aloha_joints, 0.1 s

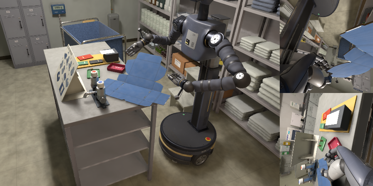R joints -22 42 14 136 32 -45 139, 484 -295 1019, 76 65 0, 50 -59 -63, 28, tips 15 26 124, 21 68 126, 4 69 125, -13 69 122, -27 71 109. L joints 37 71 -76 121 -27 42 -63, 338 93 949, 34 -91 23, 64 41 65, 28, tips 15 -26 124, 21 -68 126, 4 -69 125, -13 -69 122, -27 -71 109. Torso joints 708. Base. Camera 1153 1306 1748, -36 -75 -55, -91 42 2
[0.644, 1.244, -1.330, 2.105, -0.475, 0.725, -1.096, 0.29, 0.015, -0.026, 0.124, 0.021, -0.068, 0.126, 0.004, -0.069, 0.125, -0.013, -0.069, 0.122, -0.027, -0.071, 0.109, -0.381, 0.739, 0.251, 2.373, 0.557, -0.777, 2.433, 0.29, 0.015, 0.026, 0.124, 0.021, 0.068, 0.126, 0.004, 0.069, 0.125, -0.013, 0.069, 0.122, -0.027, 0.071, 0.109, 0.708, 0.000, 0.000, 0.000]

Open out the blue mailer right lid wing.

[0.608, 1.209, -1.317, 2.070, -0.481, 0.736, -1.215, 0.29, 0.015, -0.026, 0.124, 0.021, -0.069, 0.126, 0.004, -0.069, 0.125, -0.013, -0.069, 0.122, -0.027, -0.071, 0.109, -0.407, 0.676, 0.232, 2.357, 0.503, -0.815, 2.467, 0.29, 0.015, 0.026, 0.125, 0.021, 0.069, 0.126, 0.004, 0.069, 0.125, -0.013, 0.069, 0.122, -0.027, 0.071, 0.109, 0.707, 0.000, 0.000, 0.000]
